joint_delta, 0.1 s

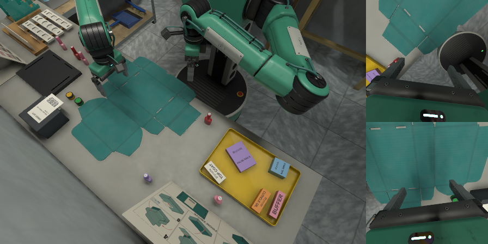R joints 97 20 -88 83 -87 93 -35, 648 -45 128, 5 1 -100, 99 14 5, 110. L joints 97 41 -77 130 101 -102 37, 414 142 164, 7 3 -100, -80 -60 -8, 110. Torso joints 462. Base. Camera 832 481 752, -33 -31 -89, -67 74 -1

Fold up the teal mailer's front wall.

R465499480501468464566500 L486383485464458517435500 B500500500
